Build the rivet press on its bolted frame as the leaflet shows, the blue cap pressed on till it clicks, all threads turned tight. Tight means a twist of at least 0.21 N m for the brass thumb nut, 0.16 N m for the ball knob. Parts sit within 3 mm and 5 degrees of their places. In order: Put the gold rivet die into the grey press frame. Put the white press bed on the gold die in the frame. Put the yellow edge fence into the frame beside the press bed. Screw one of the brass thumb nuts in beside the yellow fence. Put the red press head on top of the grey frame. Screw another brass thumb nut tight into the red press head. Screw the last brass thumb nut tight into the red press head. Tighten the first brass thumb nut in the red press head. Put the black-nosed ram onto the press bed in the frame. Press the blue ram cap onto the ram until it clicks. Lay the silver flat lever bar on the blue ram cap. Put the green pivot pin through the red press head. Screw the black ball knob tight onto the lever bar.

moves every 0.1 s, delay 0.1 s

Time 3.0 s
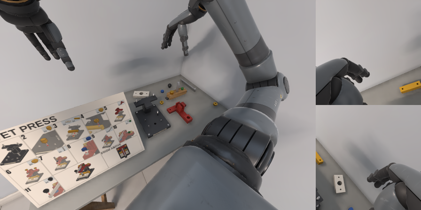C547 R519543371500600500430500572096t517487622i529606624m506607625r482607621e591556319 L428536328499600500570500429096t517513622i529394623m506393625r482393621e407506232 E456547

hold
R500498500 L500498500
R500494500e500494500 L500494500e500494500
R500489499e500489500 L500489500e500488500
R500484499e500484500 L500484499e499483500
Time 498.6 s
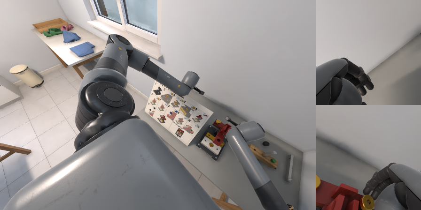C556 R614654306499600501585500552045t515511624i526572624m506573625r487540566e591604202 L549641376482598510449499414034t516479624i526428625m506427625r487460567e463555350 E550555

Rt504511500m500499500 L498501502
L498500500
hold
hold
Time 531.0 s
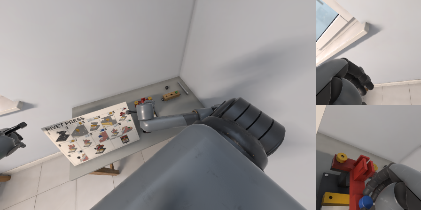C556 R484650336498600501511499599021t517531622i526569624m506568624r486543556e573604307 L329635283490598482585499448034t516479624i526428625m506427625r487460567e379553197 E461555

Rt500498500
hold
Rt500495500r500498504
Rt500494501i500499500r500497506
R500498501t500494501r500498507
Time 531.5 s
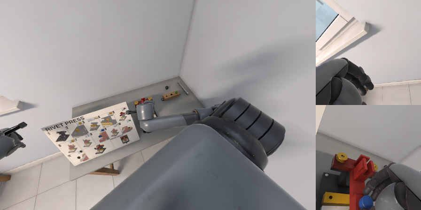C556 R484650336498600501511499599026t517529622i526572624m506571624r486543557e573604307 L329635283490598482585499448034t516479624i526428625m506427625r487460567e379553197 E461555

R501494503499500499500t500496501r500499506
R501490503498500499500t500499501i500501501m500501501r500500505
R500489501t500506500i500499500m500499500r500500502
R499493500t500501500i500499500m500499500r500500502
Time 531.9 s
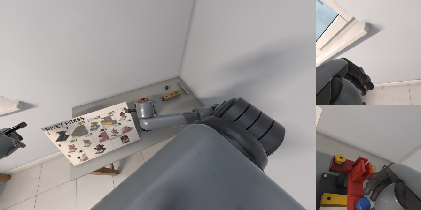C556 R484647337498600500511501599032t517523623i526571624m506571624r487540565e573604307 L329635283490598482585499448034t516479624i526428625m506427625r487460567e379553197 E461555

Rt500505499i500497499m500497499
R500500499t501515496i499491498m500492498r500500498
Rt500502501i500496501m500496501r500500501
Rt500505501i499493501m500493501r500500501
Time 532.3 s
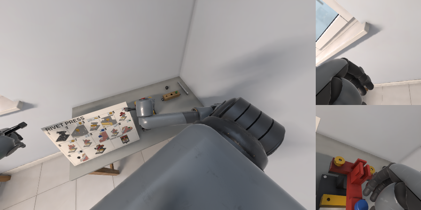C556 R484646337499600499511501599022t517529622i525568624m506568623r487540566e572604308 L329635283490598482585499448034t516479624i526428625m506427625r487460567e379553197 E461555

Rt500497501i500498501m500499501r500500501
Rt501511497i500495498m500494498r500500498
Rt500500501i500497500m500498500r500500499
Rt500501501i500496501m500496501r500500501
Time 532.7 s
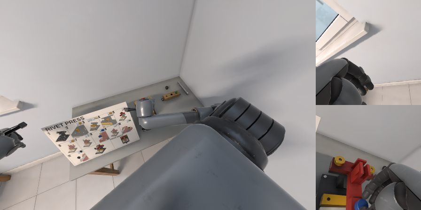C556 R484646336499600499511501599012t517534623i525562624m506562624r487540566e572604308 L329635283490598482585499448034t516479624i526428625m506427625r487460567e379553197 E461555

Rt499499502i500498501r500500501
Rt500506498i500497499m500497499
R500501500t502520493i499490496m500491496r500500497
R500503500t500499500i500499500m500499500r500500501
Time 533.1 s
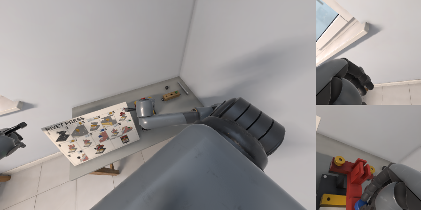C556 R484646336499600499511501599006t517536623i525558625m506558625r487540567e572604308 L329635283490598482585499448034t516479624i526428625m506427625r487460567e379553197 E461555

R500505500t500495502r500500501
R500506500
R500508500t500495502i500503501e500499501
R500510499t499494501e500499501
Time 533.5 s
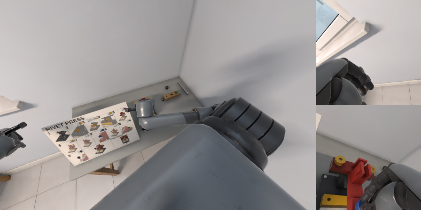C556 R484647337498600500511500599000t517540622i524555624m506556624r487540567e572604308 L329635283490598482585499448034t516479624i526428625m506427625r487460567e379553198 E461555

R501512500t499494502i500504502m500503502
R501512500t499493502i500505502m500504502
R501511499i500506502
R501507499t499492502m500505502
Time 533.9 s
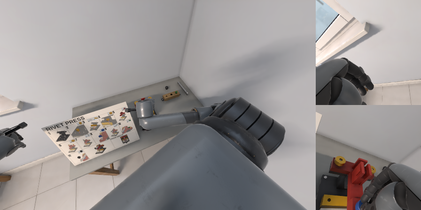C556 R484647337498600501511500599000t517540623i524554624m506555624r487540567e572604309 L329635283490598482585499448034t516479624i526428625m506427625r487460567e379553198 E461555

R501503500t499491502i501507502
R501500500t500494501i501507502m500504502
R501497500t501499500i501509502m500506502
R500497500t501496499i501515501m500512501
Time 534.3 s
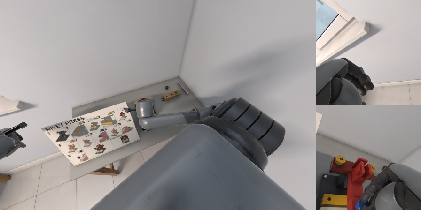C556 R484647336498600500511501599010t516532624i524557625m506558625r487540567e572604308 L329635283490598482585499448034t516479624i526428625m506427625r487460567e379553197 E461555

R500498500t500490499i501513499m500513499
Rt500489500i501509499
Rt500492500i500503499
Rm500501500
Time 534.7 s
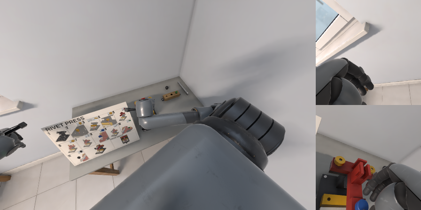C556 R484646336498600499511501599031t517525624i526573625m506571625r487540567e572604308 L329635283490598482585499448034t516479624i526428625m506427625r487460567e379553197 E461555

hold
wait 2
R500499501
hold
R501504501
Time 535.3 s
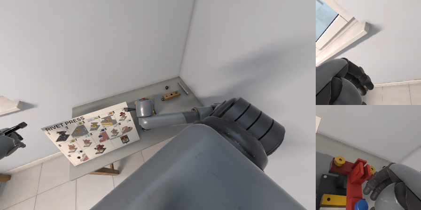C556 R484646337498600499511501599035t517521624i526573625m506572625r487540567e572604308 L329635283490598482585499448034t516479624i526428625m506427625r487460567e379553197 E461555

R501509501
R501510500
R500508500
R500505500
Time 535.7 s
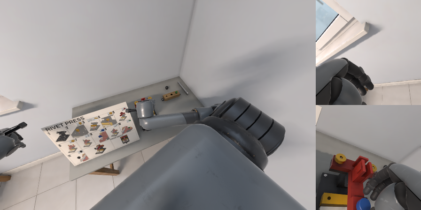C556 R484649337499600499511501599035t517521624i526573625m506572625r487540567e573604307 L329635283490598482585499448034t516479624i526428625m506427625r487460567e379553197 E461555

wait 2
Rt500504500i500497500m500497500
Rt500506500i499492500m500495500
Ri500495500m500495500
Rt500505500i500495500m500495500
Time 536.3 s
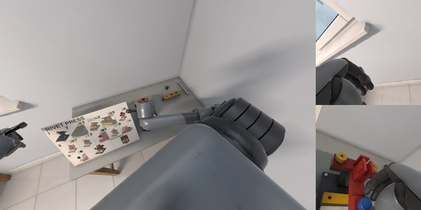C556 R484650337498600499511501599030t517524624i526570625m506570625r487540567e573604307 L329635283490598482585499448034t516479624i526428625m506427625r487460567e379553197 E461555

Rt500504500i500496500m500495500
Rt500504500m500495500
Rt501512496i500494498m500495497r500500498
Rt503525491i499488496m500490495r500500497
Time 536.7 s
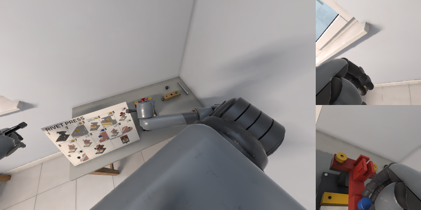C556 R484650337498600499511501599021t517528624i525565625m506564625r487540567e573604307 L329635283490598482585499448034t516479624i526428625m506427625r487460567e379553197 E461555

Rt503527489i499487495m500489494
R500497500t502518494i499490497m500493497r500500497
R500495500t502515495i499491497m500494498r500500497
R500493500
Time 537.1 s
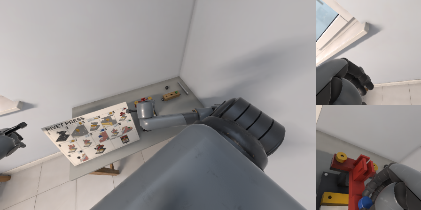C556 R484650337499600499511501599017t517531623i525565625m506563624r487540564e573604307 L329635283490598482585499448034t516479624i526428625m506427625r487460567e379553197 E461555

R500493500r500500497
R500495500t502517494i499490497m500493497r500500497
Rt502520493i499488496m500492496
Rt503523492i499486496m500490496r500501497
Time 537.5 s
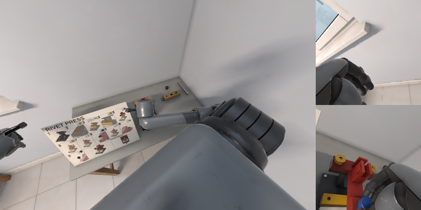C556 R484648337498600499511501599018t517531623i525565624m506564624r487540560e573604307 L329635283490598482585499448034t516479624i526428625m506427625r487460567e379553197 E461555

Rt503524491i499486495
Rt503526490i499484495m500488495
R500502499502500500500r500501499
R500504498503500501500t503525491m500489496
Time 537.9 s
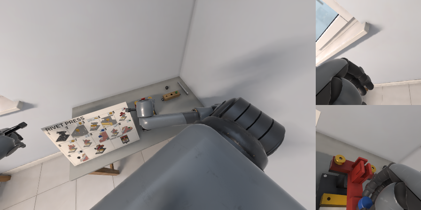C556 R484647337499600499511501599017t517531623i525565624m506563624r487541557e573604307 L329635283490598482585499448034t516479624i526428625m506427625r487460567e379553197 E461555

R500505498t504524491i499486495r500502499
R500504499t504522492i499487496m500490496
Rt503520493m500491496
R500500500t503519494i499488497m500492497
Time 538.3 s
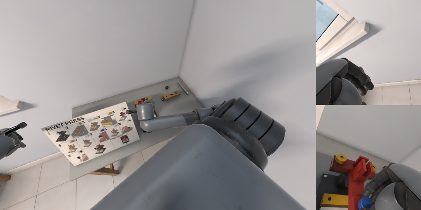C556 R484649336498600502511498599017t517530623i525565624m506563624r486543556e573604307 L329635283490598482585499448034t516479624i526428625m506427625r487460567e379553197 E461555

Rt502518494i499489496m500493497
Rt502517495i499489497
Rt502516495i499490497m500494498
hold
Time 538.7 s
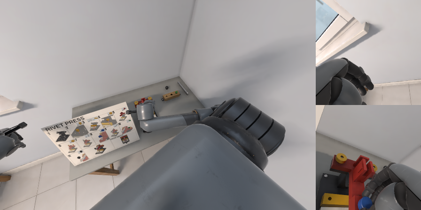C556 R484650336498600502511498599017t517530623i525565625m506563624r486543556e573604306 L329635283490598482585499448034t516479624i526428625m506427625r487460567e379553197 E461555

R500500499t501512497i499492498m500495499
Rt500504499i500497499m500498499
Rt500499500i500501500m500500499
Rt500499500m500501500
Rt500498500i500502500m500502500
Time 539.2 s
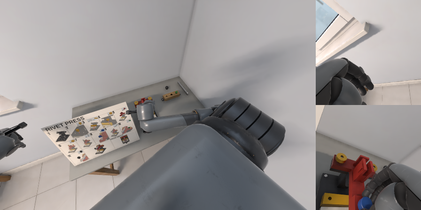C556 R484650336498600502511498599020t517529623i525566625m506564624r486543556e573604306 L329635283490598482585499448034t516479624i526428625m506427625r487460567e379553197 E461555

Rt500498500i500502500m500502500
Rt500494500i501506500m500506500r500499502
Rm500508500r500498505
Ri500503500m500506500r500497506
Rt500498500m500502500r500498507
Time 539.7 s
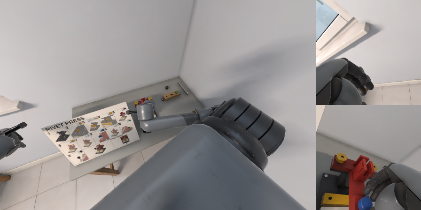C556 R484650336498600502511498599032t517523623i526572625m506571624r487542559e573605306 L329635283490598482585499448034t516479624i526428625m506427625r487460567e379553197 E461555

Rr500499505
Rr500500504
hold
hold
R500497500r500500501e500497504 L502496497
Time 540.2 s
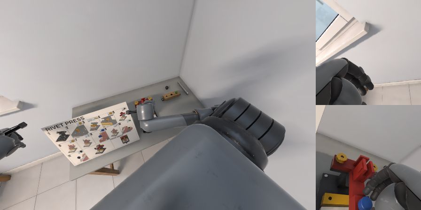C556 R484650336498600502511498599034t517522623i526572625m506572624r487540566e573605306 L329635283490598482585499448034t516479624i526428625m506427625r487460567e379553197 E461555

R500493500 L505491494
R501491500 L508486491
R501490500 L510482488
R500486500 L512478485
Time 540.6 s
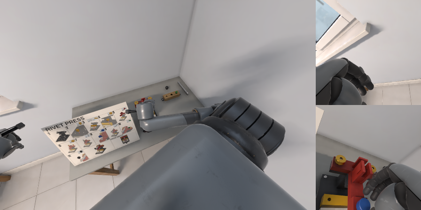C556 R484647336498600502511499599034t517522623i526572625m506572624r487540567e573604307 L331632280490598482585499448034t516479624i526428625m506427625r487460567e380551194 E461555

R500481500 L513475483
R500480500 L513475483
R500481500 L513477484
R500489500 L511481487
